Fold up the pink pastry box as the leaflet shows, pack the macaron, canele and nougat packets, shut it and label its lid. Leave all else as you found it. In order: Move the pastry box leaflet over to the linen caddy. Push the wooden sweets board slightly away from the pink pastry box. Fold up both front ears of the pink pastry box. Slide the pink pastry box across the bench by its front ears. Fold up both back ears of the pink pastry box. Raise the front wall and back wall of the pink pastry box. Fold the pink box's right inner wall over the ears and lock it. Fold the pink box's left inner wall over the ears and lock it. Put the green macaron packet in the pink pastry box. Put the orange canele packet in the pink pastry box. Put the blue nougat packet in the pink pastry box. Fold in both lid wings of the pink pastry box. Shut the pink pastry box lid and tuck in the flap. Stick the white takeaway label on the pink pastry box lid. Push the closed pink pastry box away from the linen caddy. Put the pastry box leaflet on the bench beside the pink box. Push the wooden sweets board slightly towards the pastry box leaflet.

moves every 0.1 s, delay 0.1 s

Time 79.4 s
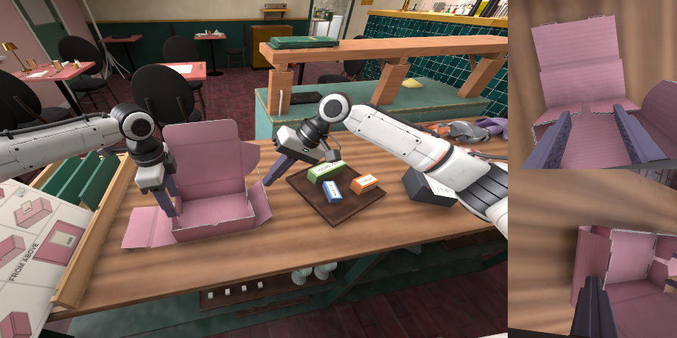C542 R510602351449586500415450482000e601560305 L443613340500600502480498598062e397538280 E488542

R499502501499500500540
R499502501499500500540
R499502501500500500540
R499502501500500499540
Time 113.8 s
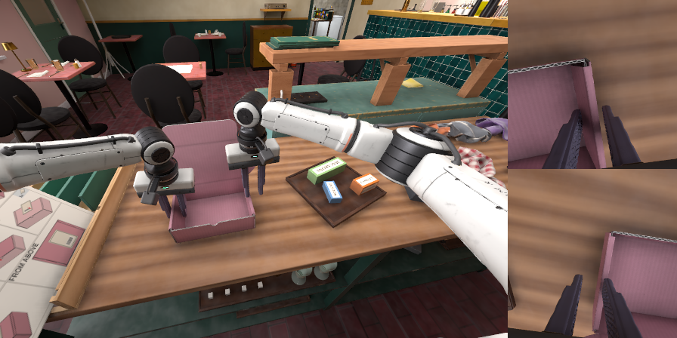C542 R501612350502600501402502479030e567551318 L443623340489599508403491479030e400536282 E488542

L498509509501500497500
hold
hold
hold
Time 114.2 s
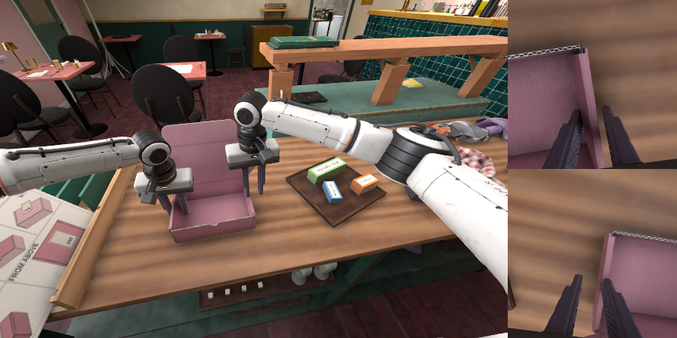C542 R501612350502600501402502479030e567551318 L442626343493599510402495479030e400539282 E488542

R502511500500500499471 L500501501500500500477
hold
hold
hold
hold
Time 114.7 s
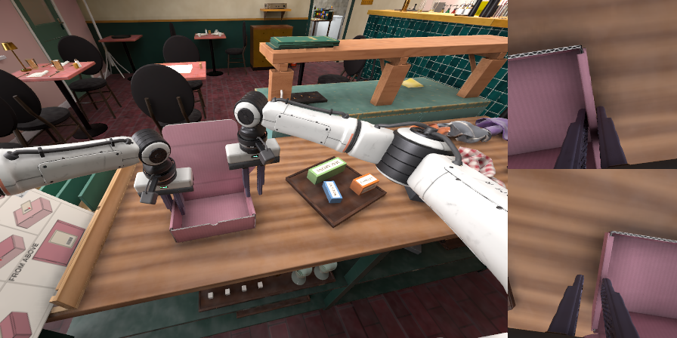C542 R500612350501600501402501478015e568551318 L443625343494599510402496479009e399539281 E488542

hold
R507507501
R503491499502499498500 L499504500499500500500
R496478495505496500500 L499504500500500498500
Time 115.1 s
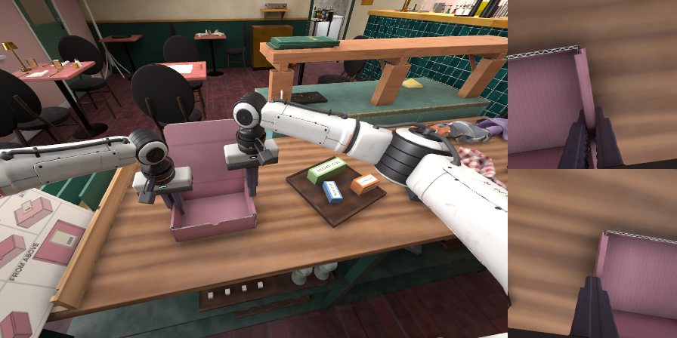C542 R500612350501600501402501478000e567551318 L443625343495599510402497479009e399539281 E488542

R475478486512489506500 L500502500500499498500
R459489477517483509500
R453496473519480511500
R451497473520480512500
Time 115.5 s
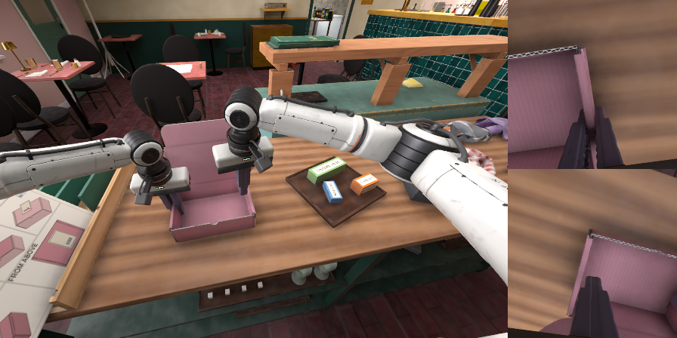C542 R491604344493598517407499464000e568549318 L443625343498599511402501479009e397540279 E488542

R451497475520480513500e495508499
R449498476519479515500e496511498
R448501481517478519500e503518496
R448503486515477521500
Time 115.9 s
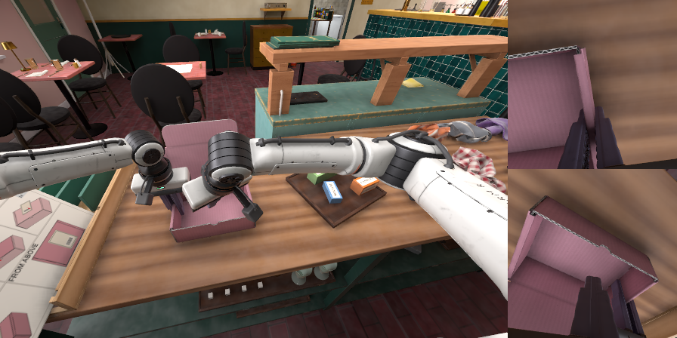C542 R469603333465585539423498436000e566554317 L443626343498599511402500479009e398540280 E488542

R451505492513477523500
R457506494511479522500
R476505498507487513500
R493502501
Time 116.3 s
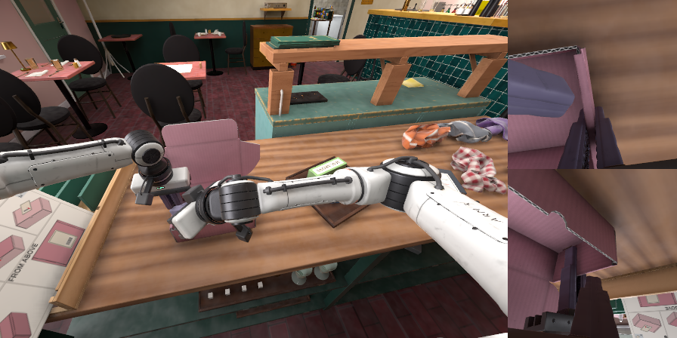C542 R446605327427558535452492413000e570567313 L443626342498599511402500479009e397539279 E488542

hold
hold
hold
hold
hold
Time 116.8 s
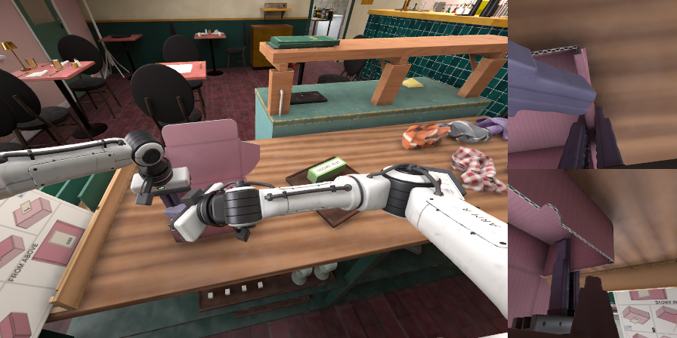C542 R446605328425557534454492412000e571567313 L443626343498599511402500479009e397539280 E488542

hold
R501506501 L500501500499500500500
R502512502 L501501500499500501500
R502512501
R501509501 L501501500499500501500
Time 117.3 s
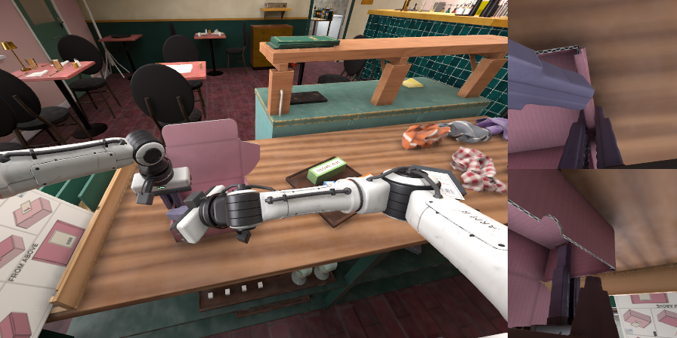C542 R446609328425557535453492412000e571569312 L443626343497599511402499479009e398539280 E488542

R500508500 L501502501499500502500
R500510500 L501503501
R500513500 L501505501499500502500
R500515500 L501506500
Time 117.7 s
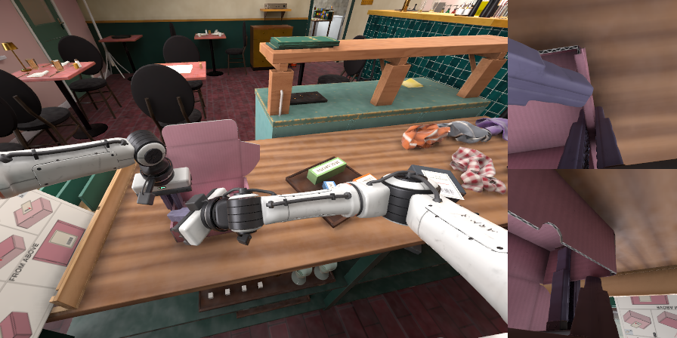C542 R446609328424555535454493412000e572570312 L442626343496599511402499479009e398540281 E488542

R500516500 L500507500499500503500
L500509500
hold
hold
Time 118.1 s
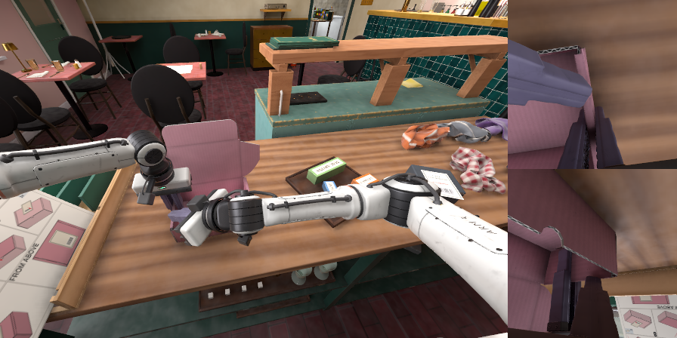C542 R446610329424554536454493412000e572572312 L442626343496599511402499479009e398540281 E488542

L500509501499500503517
hold
hold
hold
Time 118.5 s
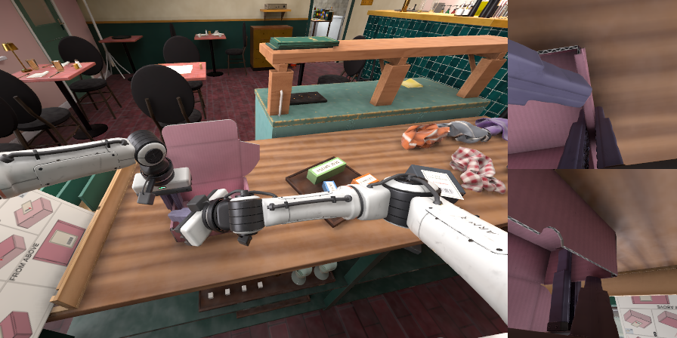C542 R446610329424554536454493412000e572572312 L442626343496599511402498479009e398540281 E488542

hold
hold
R501512500 L500499501
R501508500 L500496501500500499500
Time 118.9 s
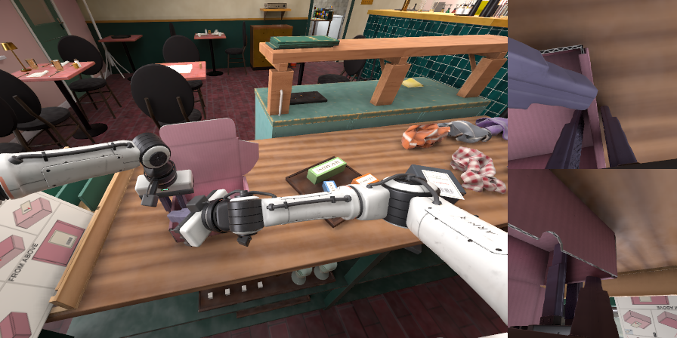C542 R446610328424554535454492412000e572572311 L443628343494599510402496479026e399541281 E488542

R501504500e498493503 L500493501501500496500
R500501500 L500495501
R499497499
R500490499 L501500500
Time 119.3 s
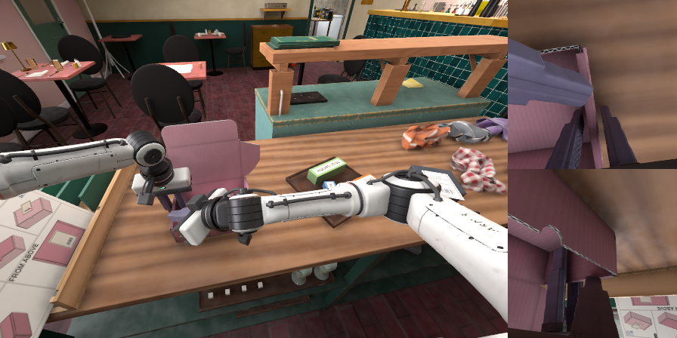C542 R446610328425556535454492412000e572570312 L443626343497599511402500479026e398540280 E488542

R500484500
R500488500
hold
hold
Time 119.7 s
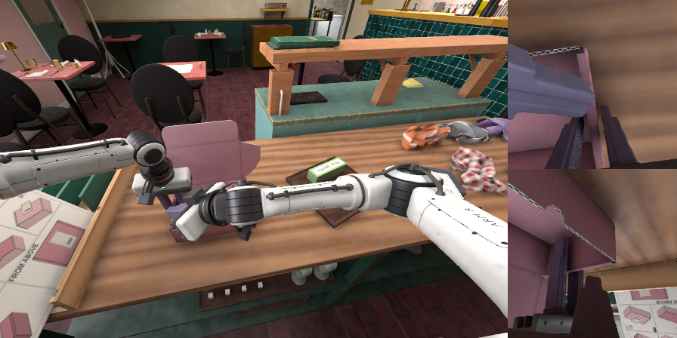C542 R446605328425557535453492412000e571567313 L443626343497599511402500479026e398540280 E488542

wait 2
R500500500
L500501499
R499500500
hold
R500500500
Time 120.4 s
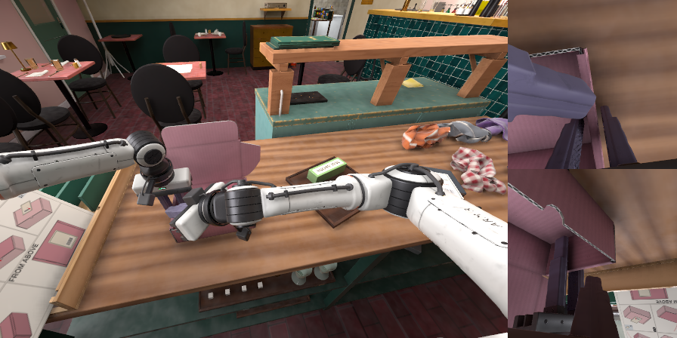C542 R446605328425557534454492412000e571567313 L443626342497599511402500479026e398540280 E488542

hold
R505499500499499499540 L500500500500500500504
R528497502498496489540
R553494506497492479540 L500499500
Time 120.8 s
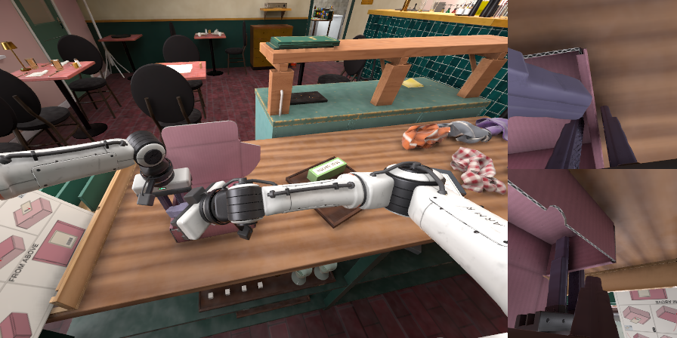C542 R451604328428562532455494411000e574562314 L443626342497599511402500479026e398540280 E488542

R565493509496490477540 L500491499
R566494511495489478540e536453497 L500484498499500501500
R566496515496488481540e532466492 L500480498
R565497518496488484520e531477489 L500479497
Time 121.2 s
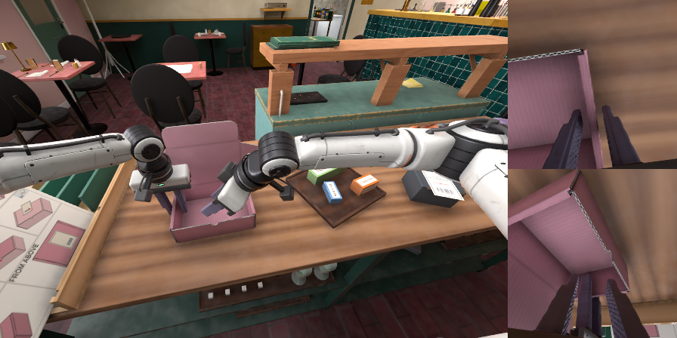C542 R476602333445581520467501406051e586546315 L443622342497599510402499479030e398538280 E488542

R564498520496487485500 L501471491500500501500e495482495
R563498521497487485500 L502466486499500500500
R562499523498487486500 L494478488494500499500
R561501526498487487500 L487496494490500498500
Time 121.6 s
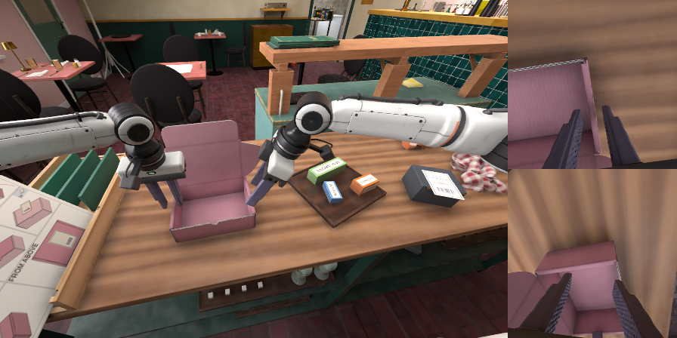C542 R503600341461592507486502401060e598538310 L443609338497600509402498479030e395531278 E488542

R558502529499486488500 L489508498492500498500
R556503531500486489500e503495498 L496513499
R554505533501486490500e500495500 L500514499500500499500
R551507536502486491500 L500513500500500499500
